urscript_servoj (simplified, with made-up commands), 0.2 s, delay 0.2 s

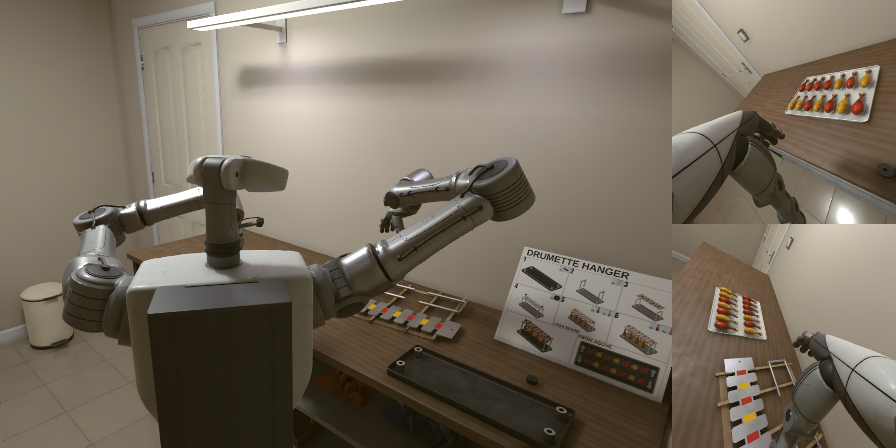R joints 41 131 -41 130 103 -41 31, 465 -502 270, 0 0 -100, 100 0 0, 104, tips 6 -39 115, 25 142 112, 7 142 112, -12 143 109. L joints 88 35 -57 104 -121 100 -101, 572 -27 197, 0 0 -100, -100 0 0, 104, tips 9 10 133, 25 -112 135, 6 -113 135, -11 -113 131. Torso joints 698. Base. Camera -741 -25 691, 94 -23 -27, -23 -97 2
right: servoj([0.7160, 2.2828, -0.7087, 2.2756, 1.8010, -0.7077, 0.5330])
right: rq_move(0)
right: set_thumb([0.006, -0.039, 0.115])
right: set_index([0.025, 0.142, 0.112])
right: set_middle([0.007, 0.142, 0.112])
right: set_ring([-0.012, 0.143, 0.109])
left: servoj([1.5338, 0.6130, -1.0033, 1.8103, -2.1048, 1.7404, -1.7592])
left: rq_move(0)
left: set_thumb([0.009, 0.010, 0.133])
left: set_index([0.025, -0.112, 0.135])
left: set_middle([0.006, -0.113, 0.135])
left: set_ring([-0.011, -0.113, 0.131])
set_torso([0.698])
set_base([0.000, 0.000, 0.0000])

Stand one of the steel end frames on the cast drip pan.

right: servoj([0.5675, 2.0749, -0.5313, 2.1808, 1.4922, -0.9067, 0.7187])
right: set_thumb([0.007, -0.028, 0.125])
right: set_index([0.025, 0.128, 0.124])
right: set_middle([0.007, 0.129, 0.124])
right: set_ring([-0.011, 0.129, 0.120])
left: servoj([1.5342, 0.6109, -1.0040, 1.8065, -2.1053, 1.7396, -1.7608])
set_base([0.000, 0.000, 0.0003])
